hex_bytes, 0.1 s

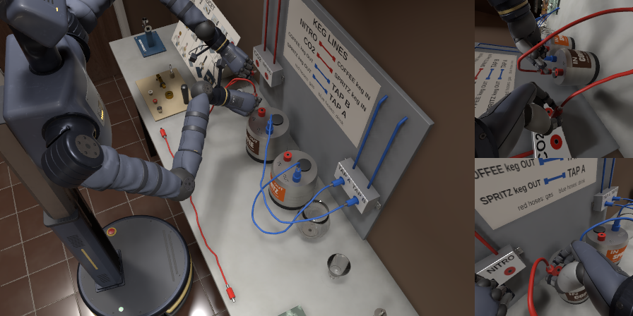R 56 1074 1010, 38 65 67, 87 1 -50, 5, tips 15 32 124, 16 59 125, 7 45 63, -10 43 56, -22 42 51. L 37 1080 1132, 58 77 27, -42 0 91, 6, tips 17 -31 124, 16 -60 126, 7 -45 62, -10 -43 56, -22 -41 51. Base. Camera 2180, 0 82 57, 100 0 0

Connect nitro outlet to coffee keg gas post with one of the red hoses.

7FB826807800800800FFF800800800800800800800800800800800800800800800800800800800800800FFF800800800800800800800800800800800800800800800800800800
